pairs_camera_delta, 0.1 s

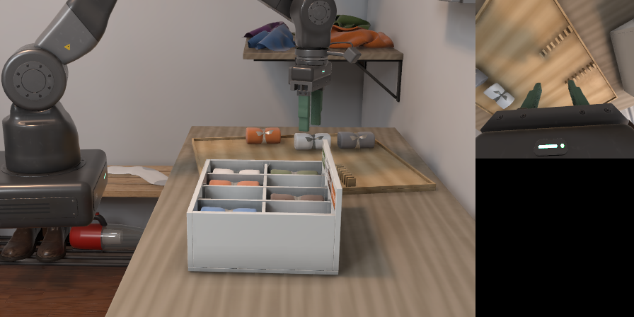R 149 -75 1325, 0 96 27, -46 24 -85, 54. Base. Camera 419, 0 -96 -28

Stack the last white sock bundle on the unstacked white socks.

position x=+8 y=-4 z=+53 rotation rx=+0.5 ry=-7.7 rz=-2.3 | base forward=+0 left=+0 turn_left=+0.0
